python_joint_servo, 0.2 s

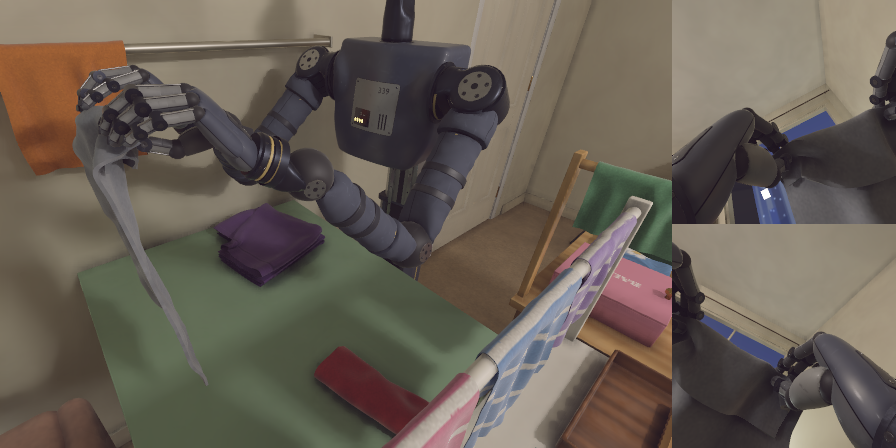R joints 41 12 -35 105 -49 -40 65, 674 -69 1312, 99 8 -15, 15 -2 99, 0, tips 21 45 122, 23 61 127, 3 54 125, -13 50 122, -28 52 109. L joints 37 1 -10 99 28 -17 -12, 698 81 1319, 92 -37 -15, -15 3 -99, 0, tips 14 -47 120, 20 -62 126, 3 -61 126, -12 -53 121, -28 -55 109. Torso joints 789. Base. Camera 824 490 1441, -65 -55 -53, -66 75 3
right.servo_j([0.722, 0.206, -0.617, 1.833, -0.860, -0.702, 1.131])
right.gripper.move(0.000)
right.move_thumb(0.021, 0.045, 0.122)
right.move_index(0.023, 0.061, 0.127)
right.move_middle(0.003, 0.054, 0.125)
right.move_ring(-0.013, 0.050, 0.122)
right.move_little(-0.028, 0.052, 0.109)
left.servo_j([0.646, 0.014, -0.181, 1.731, 0.480, -0.303, -0.210])
left.gripper.move(0.000)
left.move_thumb(0.014, -0.047, 0.120)
left.move_index(0.020, -0.062, 0.126)
left.move_middle(0.003, -0.061, 0.126)
left.move_ring(-0.012, -0.053, 0.121)
left.move_little(-0.028, -0.055, 0.109)
torso.move(0.789)
base.move(0.000, 0.000, 0.000)

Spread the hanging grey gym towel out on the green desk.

right.servo_j([0.744, 0.219, -0.642, 1.721, -1.010, -0.648, 1.321])
right.move_thumb(0.019, 0.064, 0.112)
right.move_index(0.020, 0.041, 0.119)
right.move_middle(0.004, 0.048, 0.122)
right.move_little(-0.028, 0.053, 0.109)
left.servo_j([0.693, 0.051, -0.228, 1.617, 0.528, -0.185, -0.218])
left.move_thumb(0.018, -0.063, 0.112)
left.move_index(0.020, -0.044, 0.119)
left.move_middle(0.004, -0.050, 0.121)
